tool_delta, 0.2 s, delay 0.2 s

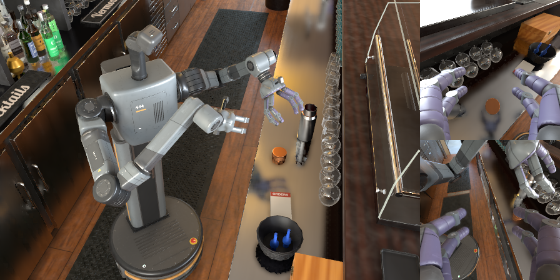R 64 1038 1220, 34 63 70, 90 0 -43, 96, tips 22 -57 176, 22 58 176, -22 58 176, -22 -57 176. L 315 1068 1287, 50 59 -63, -80 3 -60, 100, tips 22 59 176, 22 -60 176, -22 -59 176, -22 59 176. Camera 1324, -1 68 73, 100 2 0

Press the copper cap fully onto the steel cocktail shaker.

R500499500500500500501i500500500m500500500r500500500 L432513555490492505501t500500500i500499500m500499500r500500500
